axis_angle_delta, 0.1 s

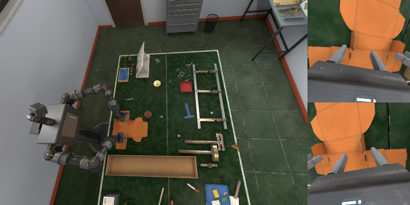R 565 -69 76, 30 23 -93, 4 -97 -23, 72. L 571 122 76, 29 -26 -92, -11 -97 24, 72. Base. Camera 1056 -253 1584, -10 37 -93, 99 0 -10

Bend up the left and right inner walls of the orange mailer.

right position: -3.3 -2.5 0.4; rotation: -0.54 0.84 -0.05 9.1; gripper: 7.7
left position: -3.1 2.8 0.4; rotation: 0.62 0.77 0.11 9.4; gripper: 7.8
